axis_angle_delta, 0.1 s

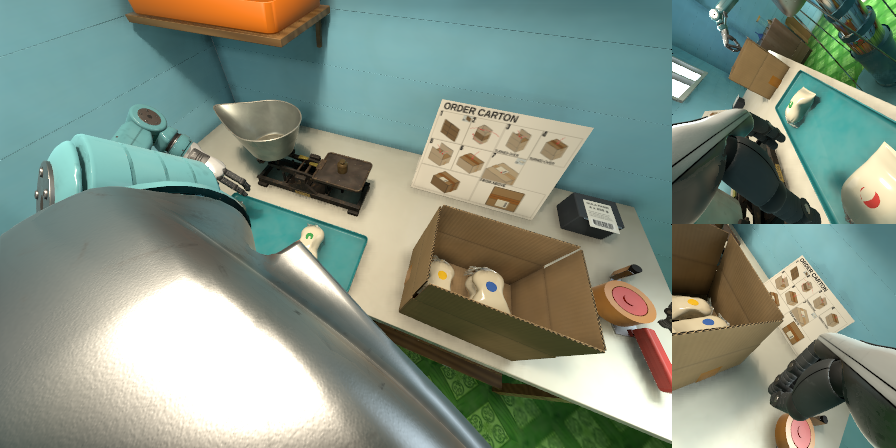R 556 -265 240, 0 0 -100, 63 78 0, 0, tips 13 39 123, 22 47 125, 4 50 125. L 155 601 157, 25 6 -97, -45 89 -6, 92, tips 15 7 124, 21 -100 125, 4 -100 125. Base. Head 49 56. Camera 87 53 641, 37 42 -83, 75 -66 0

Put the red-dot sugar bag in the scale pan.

right position: 0.0 0.0 0.0; rotation: -0.90 0.43 -0.05 0.1; thumb: 0.1 0.2 -0.1; index: 0.0 0.3 0.0; middle: 0.0 0.0 0.0
left position: -2.8 2.0 1.2; rotation: 0.96 -0.27 0.01 3.1; gripper: 9.2; thumb: 0.0 0.0 0.0; middle: 0.0 0.0 0.0
base: 0.0 0.0 0.0
